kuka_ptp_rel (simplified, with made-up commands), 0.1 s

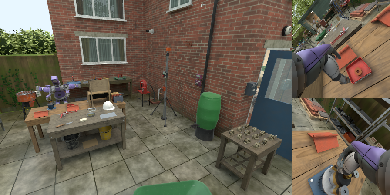R joints 145 28 -107 100 79 -103 124, 555 -138 973, 0 0 -100, 54 -84 0, 17, tips 12 29 124, 23 62 126, 6 61 124, -10 43 56. L joints 140 66 -90 127 69 -84 60, 494 231 1004, 3 9 -100, -100 -1 -3, 49, tips 15 -3 124, 15 -90 125, 6 -44 74, -10 -40 66. Torso joints 335. Base. Camera 4045 543 2097, -85 40 -34, 42 91 1

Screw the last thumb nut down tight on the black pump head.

R: PTP_REL {A1 0.43, A2 -3.46, A3 -2.66, A4 -6.41, A5 6.14, A6 -2.20, A7 7.06}
R: GRIP(2.0)
R: SET_thumb({thumb_x 1.1, thumb_y 0.3, thumb_z 0.8})
R: SET_middle({middle_x 0.6, middle_y 1.4, middle_z 1.2})
L: PTP_REL {A1 -0.02, A2 -0.08, A3 -0.02, A4 -0.01, A5 -0.03, A6 -0.02, A7 0.06}
